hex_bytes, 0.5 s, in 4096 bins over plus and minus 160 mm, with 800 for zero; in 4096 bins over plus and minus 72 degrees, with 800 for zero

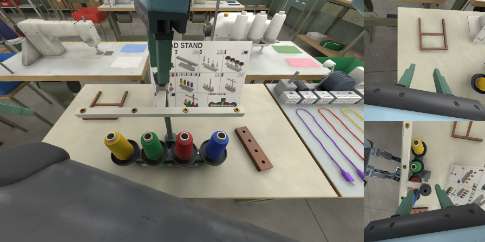R -45 127 224, -11 99 -4, -37 -1 93, 52. L -474 265 239, 12 87 48, 97 0 -25, 46. Base. Head 17 53. Camera 1220, 0 80 60, 100 0 0

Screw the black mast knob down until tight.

7F881B7D48477793B586480080080080080080094A800800800800800
